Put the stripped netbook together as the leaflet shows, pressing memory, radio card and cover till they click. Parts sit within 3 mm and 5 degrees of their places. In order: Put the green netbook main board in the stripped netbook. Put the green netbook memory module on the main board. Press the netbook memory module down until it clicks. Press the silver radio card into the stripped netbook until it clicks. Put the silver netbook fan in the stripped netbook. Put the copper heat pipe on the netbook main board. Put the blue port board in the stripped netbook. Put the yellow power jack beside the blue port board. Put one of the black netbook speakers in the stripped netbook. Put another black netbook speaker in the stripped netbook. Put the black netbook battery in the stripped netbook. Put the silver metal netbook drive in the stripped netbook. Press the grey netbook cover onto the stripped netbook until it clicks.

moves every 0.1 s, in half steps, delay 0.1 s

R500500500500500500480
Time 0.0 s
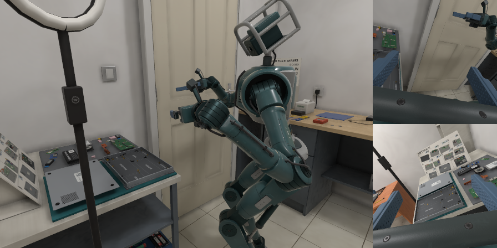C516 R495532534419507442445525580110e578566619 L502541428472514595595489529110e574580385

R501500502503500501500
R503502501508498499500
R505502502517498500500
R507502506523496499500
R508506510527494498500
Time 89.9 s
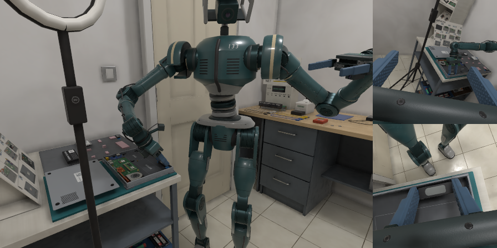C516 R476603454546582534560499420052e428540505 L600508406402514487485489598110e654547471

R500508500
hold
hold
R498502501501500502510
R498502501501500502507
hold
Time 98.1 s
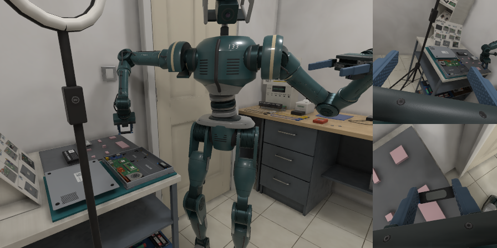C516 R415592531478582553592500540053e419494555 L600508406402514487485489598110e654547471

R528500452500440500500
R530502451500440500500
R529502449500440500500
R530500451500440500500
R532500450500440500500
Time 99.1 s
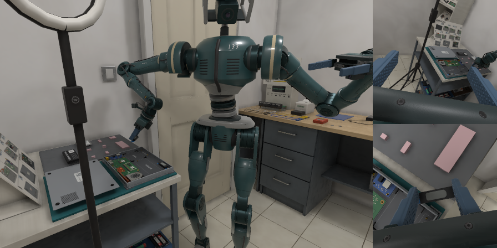C516 R433593503443582501502500600053e418512551 L600508406402514487485489598110e654547471

R537510448499440498500
R537510448499440498500
R538510450500442500500e499510492
R535514458500450500500
R525516466500460500500
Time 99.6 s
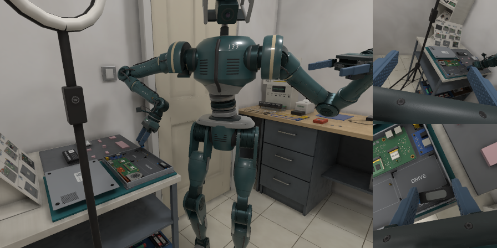C516 R443596490450582472450500587053e419516549 L600508406402514487485489598110e654547471

R518516480500474500500
R509512490500488500500
hold
hold
hold
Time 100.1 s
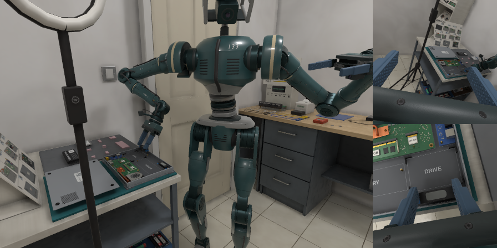C516 R445598487454582466440500580053e419518548 L600508406402514487485489598110e654547471

hold
R500502500
R499506503
R499512503
R501516502498500501500
R501518502
R501518502
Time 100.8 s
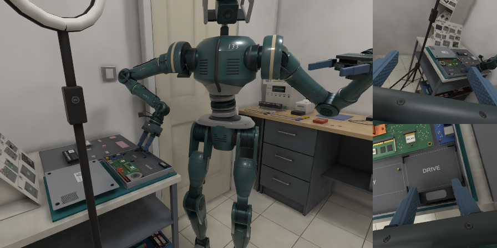C516 R445601488454581465440500580053e420520548 L600508406402514487485489598110e654547471

R500516500
R500514500
R500508500
R500504500
hold
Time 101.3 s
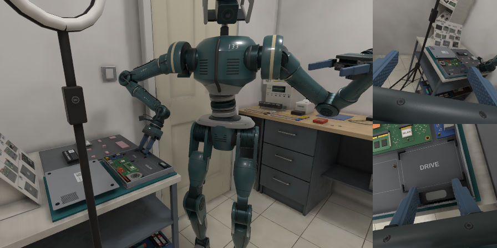C516 R445605488454581465440500580053e420521548 L600508406402514487485489598110e654547471

hold
R500502500500500500510
R500502500500500500507
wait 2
R500498500
R500492500
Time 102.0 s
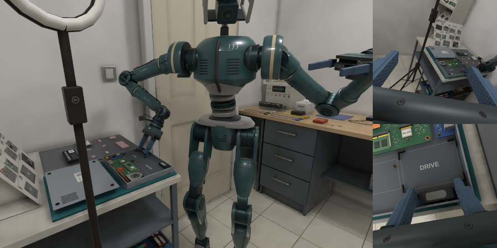C516 R445605488454581465440501580059e420521548 L600508406402514487485489598110e654547471

R500480500
R498468501500502500500
R483464500500508500506
R462464498500518500500
R436470498500532500500
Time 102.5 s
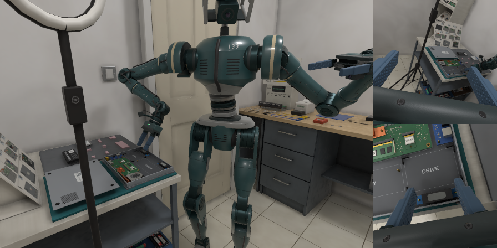C516 R443598488452581467444500583066e419515549 L600508406402514487485489598110e654547471

R411476499500544500500
R394484500500552500500
R390488499500554500500
R390492499500554500500
R390496501500556500500
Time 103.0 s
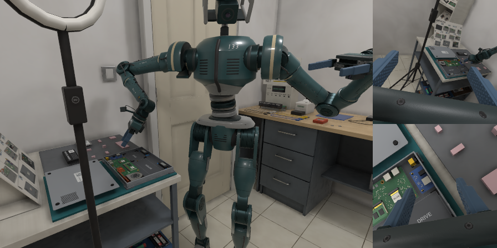C516 R417593487443582491484501599066e417509549 L600508406402514487485489598110e654547471

R390500501500556500500
R390500501500556500500
R394502500500556500500
R396506499501554502500
R395512497501554502500
